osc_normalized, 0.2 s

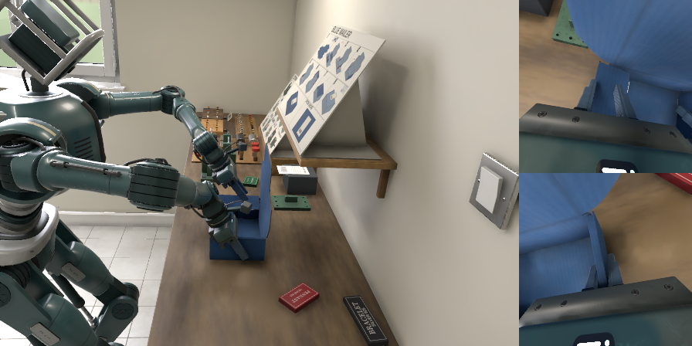R 533 -132 821, 53 -4 -85, -9 -100 -1, 10. L 556 91 891, 59 -1 -81, -6 -100 -3, 32. Base. Camera 389 -1093 1487, 16 90 -40, 99 -15 7

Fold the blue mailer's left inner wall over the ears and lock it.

[0.000, 0.000, 0.000, 0.000, 0.000, 0.000, 0.85, 0.000, 0.006, -0.074, 0.002, -0.006, -0.006, 0.70, 0.000, 0.000, 0.000]
